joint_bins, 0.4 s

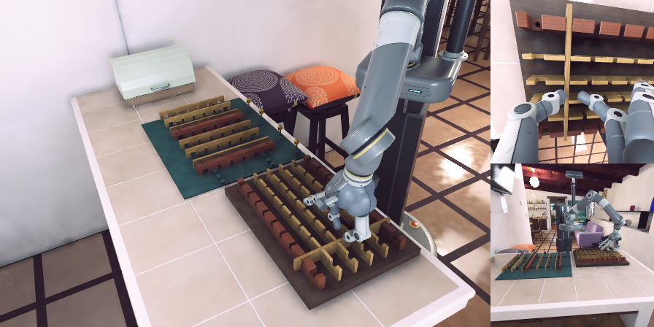R joints -13 51 -7 81 -18 62 115, 678 57 88, -7 -12 -99, -54 -83 14, 20, tips 0 -22 175, 30 113 167, 0 21 178, -30 114 166. Torso joints 863. Base. Camera 1379 244 794, -68 -45 -58, -51 86 -6

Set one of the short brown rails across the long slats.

145 109 123 162 132 109 113 38 128 128 129 128 129 127 128 128 128 128 132 125 128 128 128 128
